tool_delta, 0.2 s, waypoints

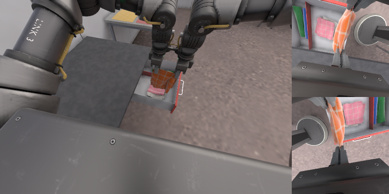R 172 406 372, 0 100 1, 31 0 95, 3. L 61 407 408, 0 100 0, -31 0 -95, 4. Base. Head 12 60. Camera 1403, 0 87 50, 100 0 0

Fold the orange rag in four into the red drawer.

R500500500500500500497 L500500500500500500497 B555500500
